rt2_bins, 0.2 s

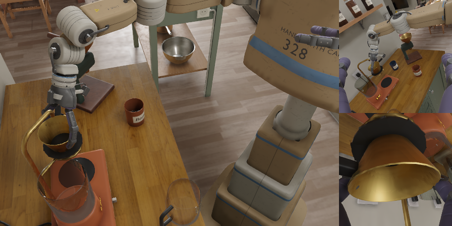R 625 -470 233, 50 13 -85, -2 99 14, 80, tips 0 -51 146, 0 46 147. L 279 -14 562, 8 -99 -15, -93 -2 -37, 126, tips 0 75 146, 0 -74 147. Camera 845 75 897, -53 -40 -75, -61 79 0

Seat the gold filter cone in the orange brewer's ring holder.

0 129 129 120 129 128 128 122 128 128 128 128 128 128 128 129 128 128 128 128 0 128 128 128 128 128 128
